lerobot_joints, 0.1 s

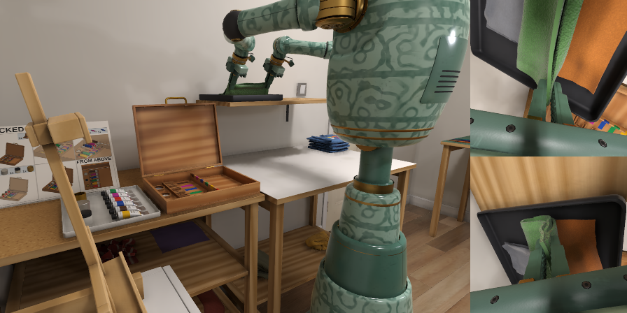R joints 82 11 -76 65 79 -93 -8, 644 -67 416, 52 -1 -86, -86 1 -52, 8. L joints 88 25 -89 73 87 -82 -15, 644 154 411, 51 0 -86, -86 1 -51, 8. Torso joints 530. Base. Camera -503 926 397, 80 -55 -23, -57 -82 0
{"right_j1.pos": 81.7, "right_j2.pos": 11.0, "right_j3.pos": -76.1, "right_j4.pos": 64.8, "right_j5.pos": 79.3, "right_j6.pos": -93.1, "right_j7.pos": -8.4, "right_grip.pos": 8, "left_j1.pos": 88.4, "left_j2.pos": 24.9, "left_j3.pos": -89.3, "left_j4.pos": 72.6, "left_j5.pos": 87.2, "left_j6.pos": -81.6, "left_j7.pos": -14.8, "left_grip.pos": 7, "t1.pos": 530.3, "forward.pos": 0.0, "left.pos": 0.0, "turn_left.pos": 0.0}

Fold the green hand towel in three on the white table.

{"right_j1.pos": 81.4, "right_j2.pos": 11.3, "right_j3.pos": -76.1, "right_j4.pos": 65.5, "right_j5.pos": 80.3, "right_j6.pos": -94.2, "right_j7.pos": -7.2, "right_grip.pos": 6, "left_j1.pos": 88.1, "left_j2.pos": 25.7, "left_j3.pos": -89.4, "left_j4.pos": 74.1, "left_j5.pos": 87.5, "left_j6.pos": -82.1, "left_j7.pos": -13.9, "left_grip.pos": 6, "t1.pos": 530.3, "forward.pos": 0.0, "left.pos": -0.1, "turn_left.pos": 0.0}
